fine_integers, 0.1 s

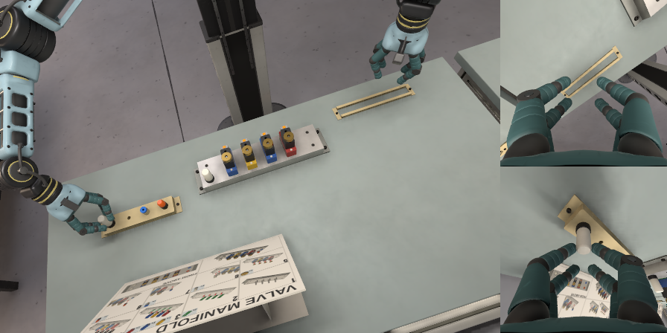R 499 -507 80, 32 30 -90, -70 72 -1, 19, tips 18 -17 132, 19 18 132, -19 14 131, -19 -14 131. L 414 299 173, 1 0 -100, -67 -74 -1, 35, tips 18 26 131, 19 -26 131, -19 -26 131, -19 26 131. Base. Camera 834 -110 763, -45 1 -89, 29 95 -14
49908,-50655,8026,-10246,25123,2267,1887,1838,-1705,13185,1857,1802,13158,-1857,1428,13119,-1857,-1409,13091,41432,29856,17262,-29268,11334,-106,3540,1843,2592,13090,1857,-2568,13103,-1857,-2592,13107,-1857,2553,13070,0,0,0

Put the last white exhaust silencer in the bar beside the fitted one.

49916,-50659,8005,-10251,25104,2243,258,1838,-941,12821,1857,755,12698,-1857,634,12658,-1857,-654,12729,41424,29850,17263,-29272,11334,-115,3548,1820,2557,13112,1857,-2635,13064,-1857,-2608,13112,-1857,2536,13056,-8,-8,-2
